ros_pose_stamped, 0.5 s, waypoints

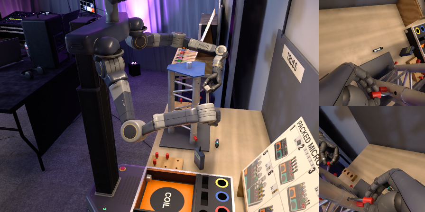R 489 -156 233, -53 67 -53, 85 46 -26, 8, tips 15 35 124, 23 58 125, 6 58 126, -10 42 56, -22 41 51. L 489 134 233, -73 -56 -40, -63 32 71, 8, tips 15 -34 124, 23 -57 125, 6 -56 126, -10 -43 56, -22 -42 51. Base. Camera 497 -1200 861, -17 85 -49, 98 19 -2
right_pose: {position: {x: 0.4889, y: -0.1559, z: 0.2327}, orientation: {x: -0.498, y: -0.717, z: -0.143, w: 0.466}}
right_gripper: {position: 0.0077}
right_thumb: {thumb_x: 0.0152, thumb_y: 0.0350, thumb_z: 0.1242}
right_index: {index_x: 0.0235, index_y: 0.0578, index_z: 0.1252}
right_middle: {middle_x: 0.0058, middle_y: 0.0576, middle_z: 0.1255}
right_ring: {ring_x: -0.0100, ring_y: 0.0424, ring_z: 0.0561}
right_little: {little_x: -0.0217, little_y: 0.0414, little_z: 0.0511}
left_pose: {position: {x: 0.4889, y: 0.1339, z: 0.2326}, orientation: {x: 0.580, y: -0.602, z: -0.063, w: 0.545}}
left_gripper: {position: 0.0076}
left_thumb: {thumb_x: 0.0150, thumb_y: -0.0340, thumb_z: 0.1245}
left_index: {index_x: 0.0234, index_y: -0.0569, index_z: 0.1250}
left_middle: {middle_x: 0.0064, middle_y: -0.0561, middle_z: 0.1257}
left_ring: {ring_x: -0.0101, ring_y: -0.0433, ring_z: 0.0558}
left_little: {little_x: -0.0219, little_y: -0.0418, little_z: 0.0506}
base: {forward: 0.0000, left: 0.0000, turn_left: 0.000}

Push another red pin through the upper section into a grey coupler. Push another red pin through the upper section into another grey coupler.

right_pose: {position: {x: 0.4838, y: -0.1474, z: 0.2343}, orientation: {x: -0.488, y: -0.721, z: -0.138, w: 0.472}}
right_gripper: {position: 0.0000}
right_thumb: {thumb_x: 0.0163, thumb_y: 0.0458, thumb_z: 0.1207}
right_index: {index_x: 0.0231, index_y: 0.0515, index_z: 0.1234}
right_middle: {middle_x: 0.0055, middle_y: 0.0515, middle_z: 0.1223}
right_ring: {ring_x: -0.0105, ring_y: 0.0419, ring_z: 0.0566}
right_little: {little_x: -0.0210, little_y: 0.0406, little_z: 0.0518}
left_pose: {position: {x: 0.4834, y: 0.1232, z: 0.2320}, orientation: {x: 0.563, y: -0.609, z: -0.069, w: 0.555}}
left_gripper: {position: 0.0000}
left_thumb: {thumb_x: 0.0150, thumb_y: -0.0450, thumb_z: 0.1213}
left_index: {index_x: 0.0225, index_y: -0.0521, index_z: 0.1233}
left_middle: {middle_x: 0.0058, middle_y: -0.0494, middle_z: 0.1227}
left_ring: {ring_x: -0.0102, ring_y: -0.0430, ring_z: 0.0558}
left_little: {little_x: -0.0215, little_y: -0.0418, little_z: 0.0505}
base: {forward: -0.0001, left: -0.0001, turn_left: 0.000}
